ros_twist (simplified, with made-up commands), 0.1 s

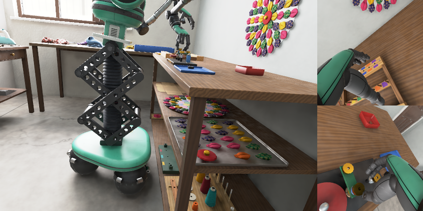R 383 38 895, -1 1 -100, 61 -79 -1, 40, tips 12 17 125, 24 71 125, 6 71 125, -10 40 66, -22 39 59. L 468 392 1051, 0 0 -100, -100 0 0, 96, tips 15 12 123, 21 -106 124, 4 -106 125, -13 -107 122, -28 -104 102. Base. Camera 119 -1169 916, 12 94 -31, 99 -10 9

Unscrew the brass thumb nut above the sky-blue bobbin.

right_twist: {linear: {x: 0.053, y: 0.006, z: -0.001}, angular: {x: 0.00, y: 0.00, z: 0.00}}
right_gripper: {position: 0.030}
right_thumb: {thumb_x: 0.004, thumb_y: 0.017, thumb_z: -0.010}
right_index: {index_x: 0.000, index_y: 0.000, index_z: 0.000}
right_middle: {middle_x: 0.000, middle_y: 0.000, middle_z: 0.000}
right_ring: {ring_x: 0.000, ring_y: 0.000, ring_z: 0.000}
right_little: {little_x: 0.000, little_y: 0.000, little_z: 0.000}
left_twist: {linear: {x: 0.000, y: 0.000, z: 0.000}, angular: {x: 0.00, y: 0.00, z: 0.00}}
left_gripper: {position: 0.096}
left_thumb: {thumb_x: 0.000, thumb_y: 0.000, thumb_z: 0.000}
left_index: {index_x: 0.000, index_y: 0.000, index_z: 0.000}
left_middle: {middle_x: 0.000, middle_y: 0.000, middle_z: 0.000}
left_ring: {ring_x: 0.000, ring_y: 0.000, ring_z: 0.000}
left_little: {little_x: 0.000, little_y: 0.000, little_z: 0.000}
cmd_vel: {linear: {x: 0.000, y: 0.000}, angular: {z: 0.00}}
